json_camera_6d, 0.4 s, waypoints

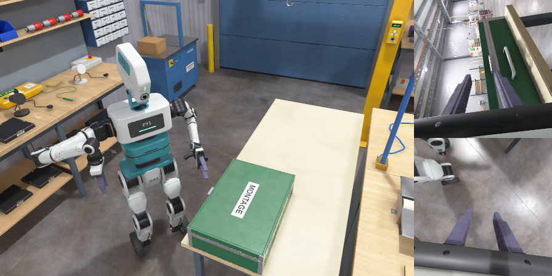R -511 249 1528, 4 82 57, 18 55 -81, 45. L -7 206 1775, 24 55 -80, 4 81 58, 50. Base. Camera 1319, -4 -82 -57
{"right": {"position": [-0.511, 0.249, 1.528], "rotation": [0.984, -0.135, 0.120, 0.175, 0.553, -0.815], "gripper": 0.045}, "left": {"position": [-0.007, 0.206, 1.775], "rotation": [-0.969, 0.170, -0.179, 0.036, 0.814, 0.579], "gripper": 0.050}, "base": [0.000, 0.000, 0.000]}

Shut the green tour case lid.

{"right": {"position": [-0.511, 0.249, 1.528], "rotation": [0.984, -0.135, 0.120, 0.175, 0.553, -0.815], "gripper": 0.045}, "left": {"position": [-0.014, 0.172, 1.778], "rotation": [-0.969, 0.166, -0.181, 0.036, 0.826, 0.562], "gripper": 0.050}, "base": [0.000, 0.000, 0.000]}
